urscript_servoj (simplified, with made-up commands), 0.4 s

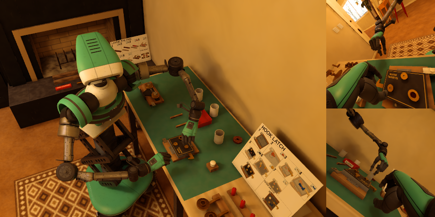R joints 45 47 -56 99 139 -28 -86, 509 -8 77, 25 68 -68, 23 65 73, 20, tips 15 22 124, 15 71 125, 6 43 74, -10 40 66, -21 40 59. L joints 105 52 -104 90 124 -56 -53, 530 151 107, -1 0 -100, -18 98 0, 22, tips 14 -21 124, 15 -73 126, 6 -43 74, -10 -40 66, -21 -39 59. Torso joints 230. Base. Camera 1132 -800 1389, -46 57 -68, 79 61 -3
right: servoj([0.7873, 0.8179, -0.9815, 1.7304, 2.4255, -0.4807, -1.5003])
right: rq_move(202)
right: set_thumb([0.015, 0.022, 0.124])
right: set_index([0.015, 0.071, 0.125])
right: set_middle([0.006, 0.043, 0.074])
right: set_ring([-0.010, 0.040, 0.066])
right: set_little([-0.021, 0.040, 0.059])
left: servoj([1.8300, 0.9022, -1.8221, 1.5781, 2.1574, -0.9706, -0.9263])
left: rq_move(197)
left: set_thumb([0.014, -0.021, 0.124])
left: set_index([0.015, -0.073, 0.126])
left: set_middle([0.006, -0.043, 0.074])
left: set_ring([-0.010, -0.040, 0.066])
left: set_little([-0.021, -0.039, 0.059])
set_torso([0.230])
set_base([0.000, 0.000, 0.0000])

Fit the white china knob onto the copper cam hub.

right: rq_move(203)
right: set_thumb([0.015, 0.023, 0.124])
right: set_index([0.015, 0.072, 0.125])
right: set_middle([0.006, 0.043, 0.073])
right: set_little([-0.022, 0.040, 0.059])
left: rq_move(63)
left: set_thumb([0.015, 0.008, 0.124])
left: set_index([0.020, -0.099, 0.126])
left: set_middle([0.004, -0.082, 0.122])
left: set_ring([-0.010, -0.040, 0.065])
